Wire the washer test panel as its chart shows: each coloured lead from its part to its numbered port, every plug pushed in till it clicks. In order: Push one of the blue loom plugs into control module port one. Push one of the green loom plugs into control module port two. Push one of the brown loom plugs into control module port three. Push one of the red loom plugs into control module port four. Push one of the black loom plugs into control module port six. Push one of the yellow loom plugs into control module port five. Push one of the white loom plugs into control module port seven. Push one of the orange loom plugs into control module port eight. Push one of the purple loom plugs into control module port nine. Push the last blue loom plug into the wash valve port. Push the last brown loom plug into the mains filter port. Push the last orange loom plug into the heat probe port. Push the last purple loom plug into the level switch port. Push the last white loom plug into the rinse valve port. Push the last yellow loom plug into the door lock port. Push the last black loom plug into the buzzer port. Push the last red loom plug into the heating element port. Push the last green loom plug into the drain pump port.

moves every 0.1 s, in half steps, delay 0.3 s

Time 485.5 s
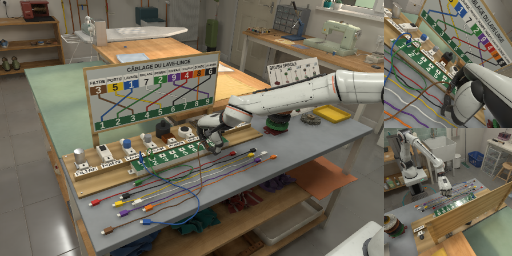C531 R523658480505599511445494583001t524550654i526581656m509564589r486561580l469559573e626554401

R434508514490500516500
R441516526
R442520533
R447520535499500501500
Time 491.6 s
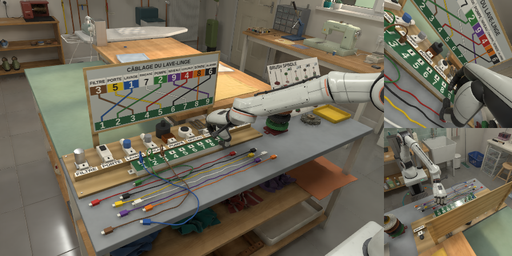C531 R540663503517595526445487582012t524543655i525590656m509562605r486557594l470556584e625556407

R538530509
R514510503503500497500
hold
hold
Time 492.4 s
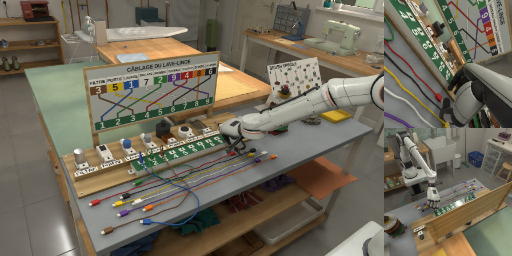C531 R556673508528590534444486582012t524543655i525590656m509562605r486557594l470556584e626556408

R503526497t500503500i500499501
R504528499t500505500i500497501
Ri500498502
R503512503t500503500i500497502
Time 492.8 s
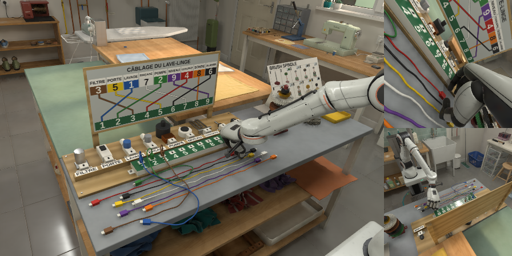C531 R557677507528590535446485583012t524543655i525589655m509562605r486557594l470556584e625557409

Rt500503500i500497501
Rt500503500i500496501
Rt500504500i500501501
Rt500501499i500499499
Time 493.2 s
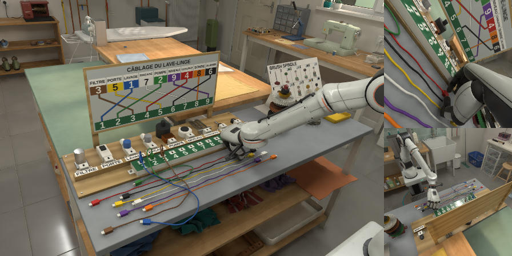C531 R557680506527590535446484583003t524548655i526582656m509562605r486557594l470556584e624558410

Rt501504498i501496498m500500498r500500498l500500498
Rt501505498i501494498m500499495r500500496l501500496
Rt501506498r500500496
Rt501507497i501494497m500500495r500500496l501501496
Rt501508497m500500495r500500496l501501496
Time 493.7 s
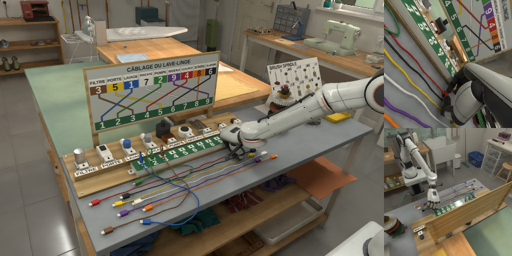C531 R557680506528590535446485583001t524549655i526581656m509562605r486557594l470556584e623558410

Rm500500497l500500498
R506502500493500493500t501505497i501497498m500499500r499500500l501500500
R506500500486500489500t500501499i500503500m500499504r500500503l501499503
R503500500484502490500t500498499i499507500m500498505r500500506l501498504
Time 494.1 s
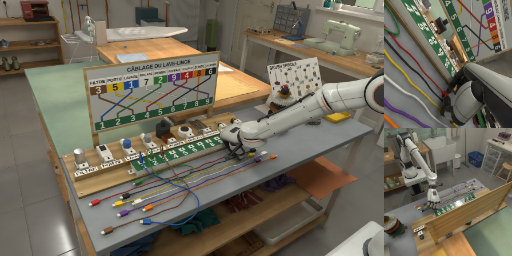C531 R557680506528590534446485583001t524549655i526580656m509562598r486557588l470557578e623558410

R503504500486502492500i499508501m499500503r500501505l500498504
R501508501490500493500t500497500i499509501m499500503r500500503l500500503
R500512503t500504500i500501502m499502504r500500502l500501503
Rt500507500i500499502m500502504
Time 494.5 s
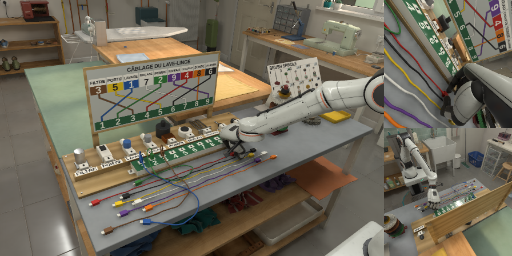C531 R557679506531590530446492583000t525549654i526580656m510560599r486557589l471556580e623558411

Ri500498502
Rt500500501i500500501
Rt500502499i500499500m500501500r500500499l500500499
Rt501505497i501497498m500500496r500500496l500500496
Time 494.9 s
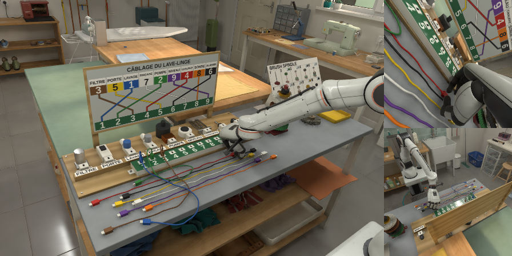C531 R558679506533591527446495584001t525549654i526581655m509561604r486557593l470555584e623558411

Rt501507496i501496497m500500495l501500496
Rm500500495r500500496l501501496
Rt502509496i501495498m500500495r499500496l501501496
Ri501496499m500500496r499500496
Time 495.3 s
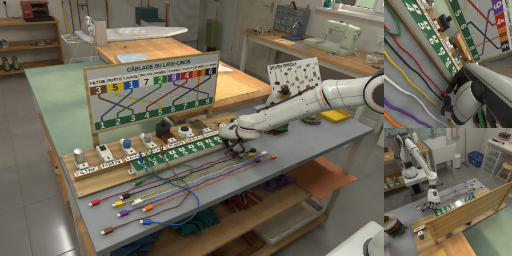C531 R557679506533591526446495584000t524550655i526580656m509562604r486557592l470556583e623558411

Rm500500496r500501496l500501497
Rm500500496r500501496l500501497
Rm500500496r500501496l500501497
Rm500500496r500501496l500501497
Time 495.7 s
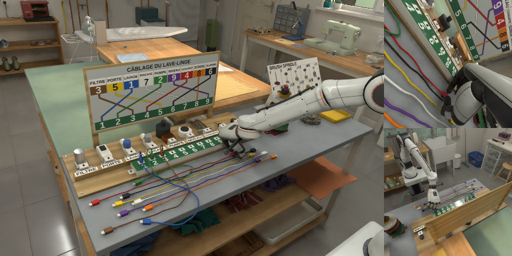C531 R557679506533591526446495584000t524549655i526579655m509562597r486557587l470557578e623558411

hold
R504512501t501507497i500497499m500501498
R504504499503498503500t500502499i500499500m500500501r500500501l500500501
R506494497509496508500t500499500i500501500m500500502
